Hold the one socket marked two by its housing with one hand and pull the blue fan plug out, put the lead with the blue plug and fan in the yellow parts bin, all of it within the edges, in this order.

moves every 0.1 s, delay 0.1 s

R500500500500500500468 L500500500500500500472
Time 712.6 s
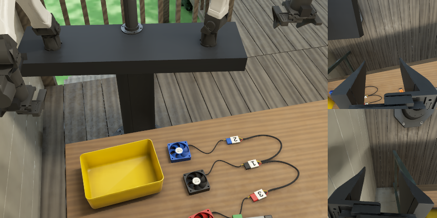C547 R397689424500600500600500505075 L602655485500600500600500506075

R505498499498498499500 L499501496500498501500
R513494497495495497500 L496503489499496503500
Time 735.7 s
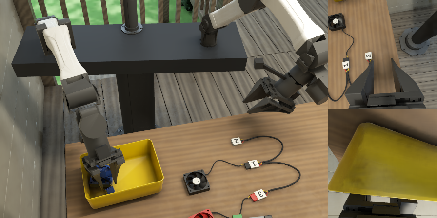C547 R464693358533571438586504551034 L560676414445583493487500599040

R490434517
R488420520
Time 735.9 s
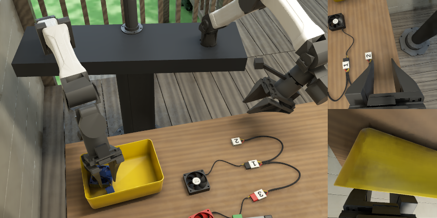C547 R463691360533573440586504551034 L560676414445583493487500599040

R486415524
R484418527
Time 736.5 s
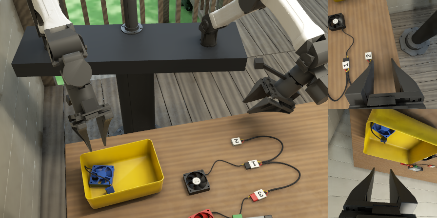C547 R459662369535569437585504552034 L560676414445583493487500599040

R487480517
hold
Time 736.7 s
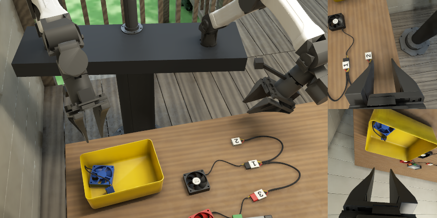C547 R458658371535569437585504552034 L560676414445583493487500599040

hold
hold
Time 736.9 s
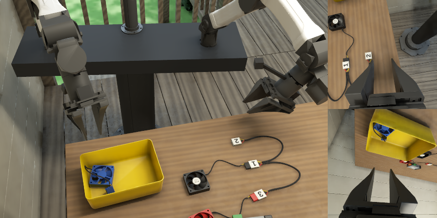C547 R457658372534570438585504552034 L560676414445583493487500599040

hold
R495491506
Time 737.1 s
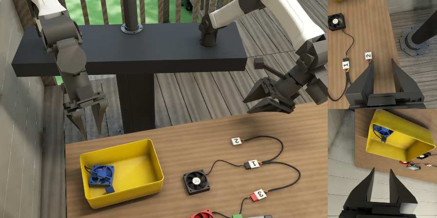C547 R457658373534571438585504552034 L560676414445583493487500599040

hold
hold
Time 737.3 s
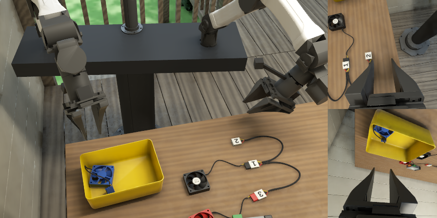C547 R457658373534571438585504552034 L560676414445583493487500599040

hold
hold
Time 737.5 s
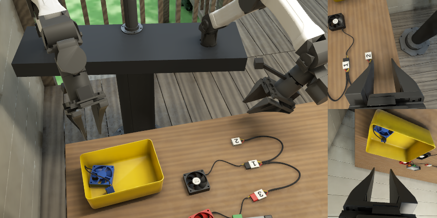C547 R457658373534571438585504552034 L560676414445583493487500599040

hold
hold
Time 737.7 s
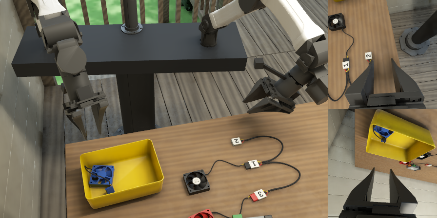C547 R457658373534571438585504552034 L560676414445583493487500599040

done
